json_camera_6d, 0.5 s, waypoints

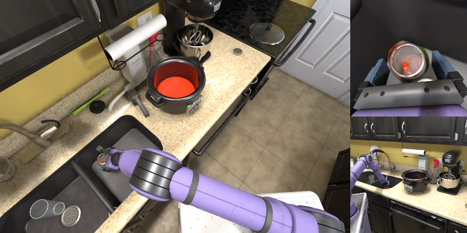R -371 233 893, -78 19 60, 16 -86 48, 94. Camera 1708, 0 -48 -88
{"arm": {"position": [-0.371, 0.233, 0.893], "rotation": [-0.611, -0.467, -0.640, 0.160, -0.864, 0.477], "gripper": 0.094}}

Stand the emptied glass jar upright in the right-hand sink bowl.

{"arm": {"position": [-0.336, 0.185, 0.793], "rotation": [-0.612, -0.466, -0.640, 0.159, -0.864, 0.477], "gripper": 0.094}}
